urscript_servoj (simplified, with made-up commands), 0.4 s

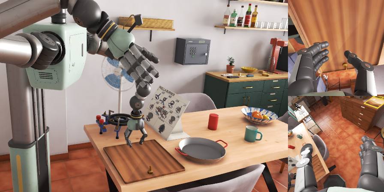R joints 54 102 -15 131 -68 4 -131, 496 -412 641, 79 9 -60, -4 -98 -19, 126, tips 0 -75 145, 23 74 147, 0 74 147, -23 74 147. L joints 70 32 -106 106 -72 -24 -1, 403 148 115, 0 5 -100, 96 27 2, 42, tips 0 32 145, 23 -27 146, 0 -28 147, -23 -27 147. Torso joints 883. Base. Camera 538 -1171 789, -7 95 -29, 99 10 6
right: servoj([0.9358, 1.7816, -0.2607, 2.2813, -1.1918, 0.0713, -2.2801])
right: rq_move(0)
right: set_thumb([0.000, -0.075, 0.145])
right: set_index([0.023, 0.074, 0.147])
right: set_middle([0.000, 0.074, 0.147])
right: set_ring([-0.023, 0.074, 0.147])
left: servoj([1.2247, 0.5617, -1.8415, 1.8533, -1.2537, -0.4269, -0.0241])
left: rq_move(171)
left: set_thumb([0.000, 0.032, 0.145])
left: set_index([0.023, -0.027, 0.146])
left: set_middle([0.000, -0.028, 0.147])
left: set_ring([-0.023, -0.027, 0.147])
set_torso([0.883])
set_base([0.000, 0.000, 0.0000])

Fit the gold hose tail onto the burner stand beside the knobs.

right: servoj([0.9363, 1.7818, -0.2602, 2.2820, -1.1919, 0.0721, -2.2793])
left: servoj([1.1984, 0.3378, -1.7848, 1.5229, -1.2233, -0.3526, -0.0205])
left: rq_move(174)
left: set_thumb([0.000, 0.030, 0.145])
left: set_index([0.023, -0.027, 0.147])
left: set_ring([-0.023, -0.028, 0.147])
set_base([0.000, 0.000, -0.0002])
